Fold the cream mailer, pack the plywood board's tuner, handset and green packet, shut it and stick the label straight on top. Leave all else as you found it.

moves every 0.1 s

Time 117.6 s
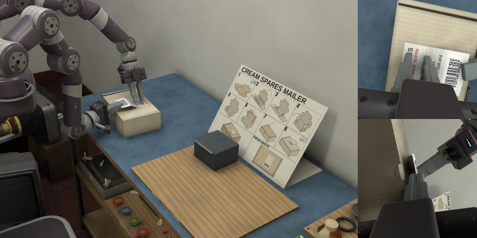C530 R445704629567496574496400498000e404639586 L462705637522591464411503454019e400606644

L500509500
hold
hold
R499499499500500500514
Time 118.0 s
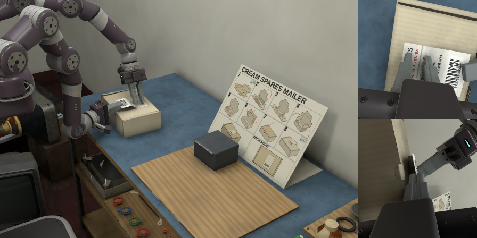C530 R445704629567497574497400498000e405638586 L462706637522590463411502454020e401608644

R498497497
R490496485499500501500
R485498472498500503500 L499503499
R490492462496500507500 L498497499
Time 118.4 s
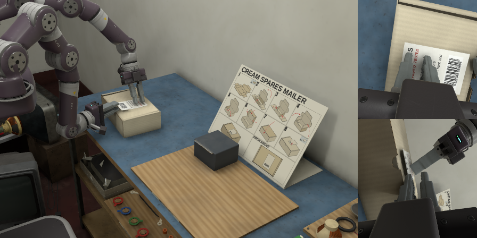C530 R441703622567501574500400501014e404635585 L462706637522590464412503453019e401607644

R503484463495500510500 L495490497
R510481464494500511500 L485485492
R512480465494500512536 L475486486
R512480465494500512500 L470495484
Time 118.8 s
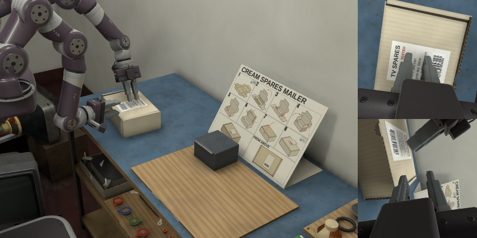C530 R445695607566519573518402510047e414619574 L456702633523590464412504453019e398599642

R512480465494500512500 L472505485
R513480465494500513500 L483511491
R513482468494500512500 L494512497
R508488479496500507500 L499511500
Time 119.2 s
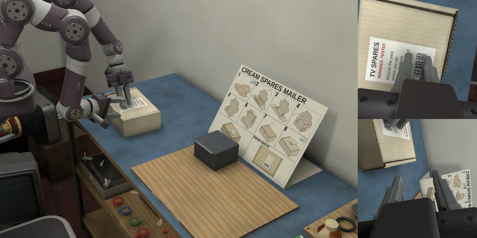C530 R450688593561536571534408518050e423601556 L450706630522591464412503453019e396598641

L499507500
L498505500
hold
hold
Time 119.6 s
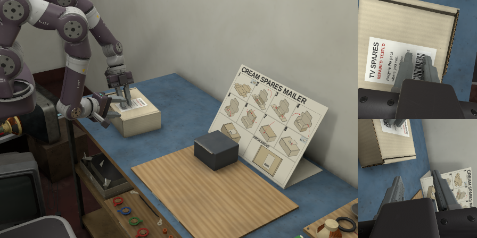C530 R450687592561537570534408518050e423598554 L450707630523590464412504454019e397599641

Re506500502 L497487502e500504500
L494470505500500501531
L490459510
L484461514
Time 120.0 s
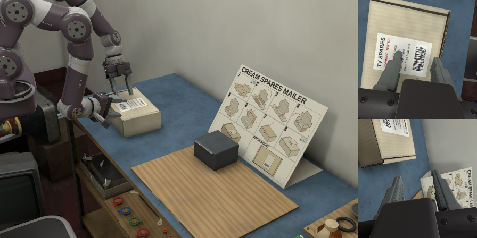C530 R450687592561537570534408518050e425599554 L447695633522591464412503453050e392592641

L480466519
L478470523
L477473525
L478475524
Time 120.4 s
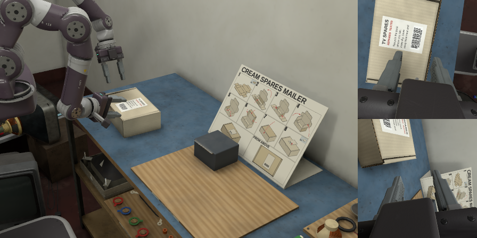C530 R450687593561537570534408518050e425599554 L439683643523591464412503453050e384580646

L485484515
L493493505
hold
L499499500
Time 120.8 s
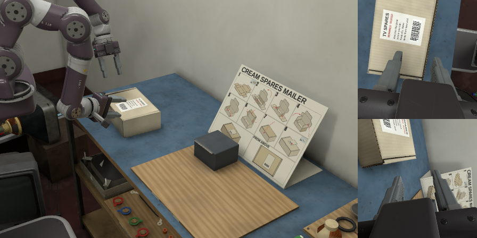C530 R450687592561537570534408518050e425599554 L436680645522591464412503453050e381577647

hold
hold
hold
hold
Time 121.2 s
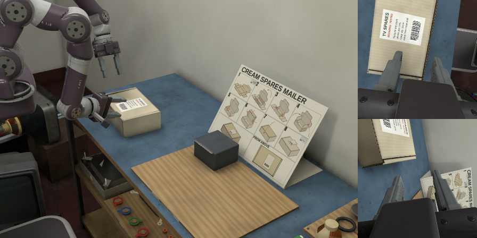C530 R450687592561537570534408518050e425599554 L436680645522591464412503453050e381577647

hold
hold
hold
hold
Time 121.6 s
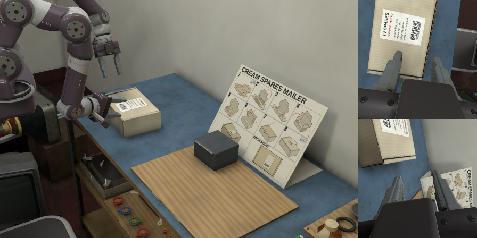C530 R450687592561537570534408518050e425599554 L436680645522591464412503453050e381577647

done
